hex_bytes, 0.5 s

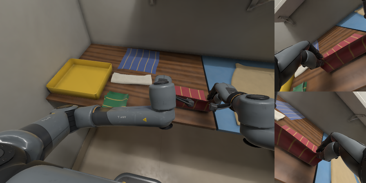R 326 440 320, 5 97 25, 20 -25 95, 0, tips 15 37 124, 24 50 125, 6 49 124, -14 43 56. L 121 440 359, 7 97 23, -18 24 -95, 0, tips 16 -39 124, 24 -52 125, 6 -47 125, -14 -43 56. Base. Head 11 50. Camera 547, 0 77 64, 100 0 0

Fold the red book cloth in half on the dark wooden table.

7FF99882DB51809805FFF80080080080080080080080080080080080080766D82B4BB80480CFED800800800800800800800800800800800800800800800800800
